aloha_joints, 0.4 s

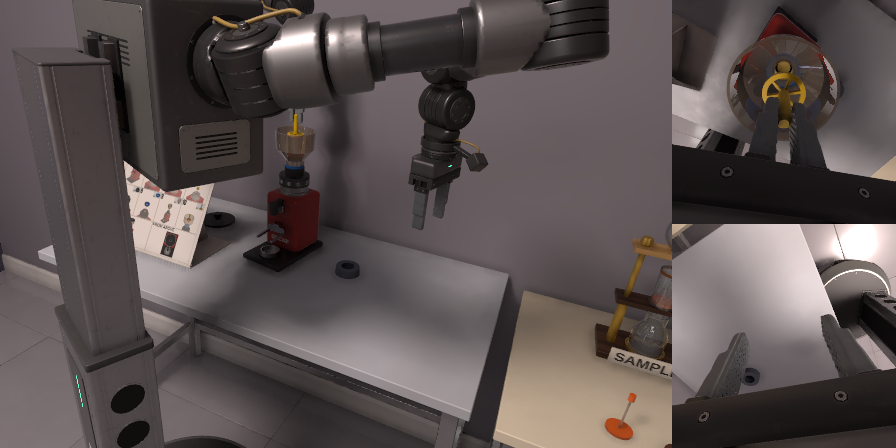R joints 112 51 -118 132 -73 3 68, 401 -330 347, 0 0 -100, -98 -17 0, 67. L joints 118 31 -119 110 -69 18 26, 502 238 409, 0 0 -100, 64 -77 0, 12. Torso joints 910. Base. Camera -289 -832 703, 61 67 -42, 76 -65 6
[2.064, 0.535, -2.079, 1.929, -1.201, 0.309, 0.462, 0.11, 1.956, 0.897, -2.059, 2.300, -1.280, 0.057, 1.179, 0.61, 0.910, 0.000, 0.000, 0.000]

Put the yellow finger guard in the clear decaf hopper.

[1.954, 0.535, -2.100, 1.923, -1.157, 0.196, 0.461, 0.00, 1.956, 0.897, -2.059, 2.301, -1.280, 0.057, 1.179, 0.61, 0.910, 0.000, 0.000, 0.000]
